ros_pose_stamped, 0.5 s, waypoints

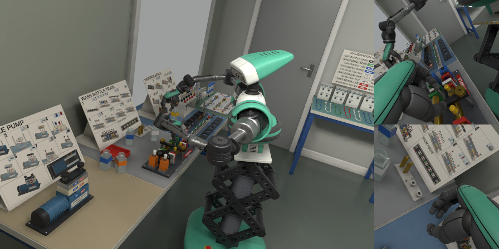R 499 -245 135, 0 -1 -100, 96 28 0, 16, tips 15 31 125, 24 62 125, 6 62 125, -10 40 66, -21 39 59. L 378 144 151, -17 -30 -94, 24 91 -33, 13, tips 14 -27 124, 15 -67 125, 6 -43 74, -10 -40 66, -21 -39 60. Base. Camera 255 1543 882, 5 -91 -42, -98 -14 17
right_pose: {position: {x: 0.4990, y: -0.2453, z: 0.1347}, orientation: {x: 0.600, y: 0.800, z: -0.001, w: 0.003}}
right_gripper: {position: 0.0163}
right_thumb: {thumb_x: 0.0151, thumb_y: 0.0311, thumb_z: 0.1248}
right_index: {index_x: 0.0238, index_y: 0.0624, index_z: 0.1254}
right_middle: {middle_x: 0.0061, middle_y: 0.0624, middle_z: 0.1254}
right_ring: {ring_x: -0.0097, ring_y: 0.0402, ring_z: 0.0656}
right_little: {little_x: -0.0213, little_y: 0.0394, little_z: 0.0591}
left_pose: {position: {x: 0.3777, y: 0.1436, z: 0.1509}, orientation: {x: -0.133, y: -0.976, z: 0.162, w: 0.064}}
left_gripper: {position: 0.0129}
left_thumb: {thumb_x: 0.0143, thumb_y: -0.0270, thumb_z: 0.1243}
left_index: {index_x: 0.0149, index_y: -0.0667, index_z: 0.1251}
left_middle: {middle_x: 0.0059, middle_y: -0.0431, middle_z: 0.0735}
left_ring: {ring_x: -0.0098, ring_y: -0.0404, ring_z: 0.0658}
left_little: {little_x: -0.0215, little_y: -0.0394, little_z: 0.0596}
base: {forward: 0.0000, left: 0.0000, turn_left: 0.000}

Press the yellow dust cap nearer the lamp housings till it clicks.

right_pose: {position: {x: 0.4990, y: -0.2454, z: 0.1346}, orientation: {x: 0.600, y: 0.800, z: -0.001, w: 0.003}}
right_gripper: {position: 0.0161}
right_thumb: {thumb_x: 0.0153, thumb_y: 0.0312, thumb_z: 0.1248}
right_index: {index_x: 0.0238, index_y: 0.0616, index_z: 0.1253}
right_middle: {middle_x: 0.0061, middle_y: 0.0620, middle_z: 0.1254}
right_ring: {ring_x: -0.0097, ring_y: 0.0403, ring_z: 0.0657}
right_little: {little_x: -0.0213, little_y: 0.0397, little_z: 0.0592}
left_pose: {position: {x: 0.3778, y: 0.1438, z: 0.1509}, orientation: {x: -0.132, y: -0.976, z: 0.162, w: 0.064}}
left_gripper: {position: 0.0324}
left_thumb: {thumb_x: 0.0677, thumb_y: -0.0899, thumb_z: 0.0860}
left_index: {index_x: 0.0248, index_y: -0.1407, index_z: 0.1001}
left_middle: {middle_x: 0.0036, middle_y: -0.1402, middle_z: 0.1140}
left_ring: {ring_x: -0.0170, ring_y: -0.1172, ring_z: 0.1159}
left_little: {little_x: -0.0344, little_y: -0.0809, little_z: 0.1042}
